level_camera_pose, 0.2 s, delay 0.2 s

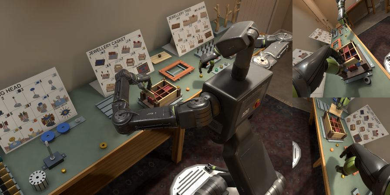R 353 997 1352, -2 100 1, -100 -2 -3, 18, tips 15 24 124, 16 70 126, 6 43 74, -10 40 66, -22 39 59. L -3 988 1173, 22 97 14, -67 25 -70, 3, tips 15 -36 125, 24 -54 126, 6 -55 126, -9 -40 64, -21 -40 58. Base. Camera 1125, -1 67 75, 100 1 0
R588749588498600501400498497018t500500500i500500500m500500500r500500500l500500500 L499747543522597514433525430003t500500500i500500500m500500500r500500500l500500500 B500500500

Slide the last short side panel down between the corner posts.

Rt500501500m500501500 L500749543520597513432524431000t500497499i500502500m500501499l499500501
